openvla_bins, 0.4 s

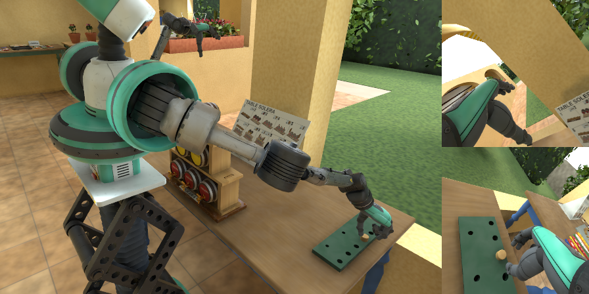R 485 281 927, -2 90 44, 99 8 -11, 38, tips 15 21 124, 23 74 126, 6 73 126, -10 40 66, -21 39 60. L -51 -454 1279, 33 55 77, -63 74 -25, 96, tips 15 14 122, 21 -107 124, 4 -107 125, -12 -108 121, -28 -106 101. Base. Camera 712, 2 -90 -44

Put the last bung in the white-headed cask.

128 128 130 128 128 128 100 128 128 128 128 128 128 128 128 128 128 128 128 128 128 128 128 128 128 128 128 128 255 128 128 128 128 128 128 128 128 128 128 128 128 128 128 128 128 128 128
